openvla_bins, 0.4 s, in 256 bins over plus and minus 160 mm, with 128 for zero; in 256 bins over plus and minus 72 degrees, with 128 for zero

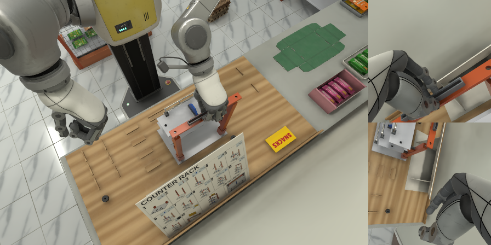R -233 25 423, -53 62 58, 84 29 45, 14, tips 15 30 134, 17 72 135, 7 47 81, -11 43 71. L 67 -28 598, 3 38 92, -54 -77 34, 5, tips 16 -38 134, 28 -58 135, 7 -60 134, -11 -60 131. Base. Camera 1701, -2 -38 -92

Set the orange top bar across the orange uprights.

128 128 128 128 128 128 33 128 128 128 128 128 128 128 128 128 128 128 128 128 129 132 127 129 126 0 129 128 128 128 128 128 128 128 128 128 128 128 128 128 128
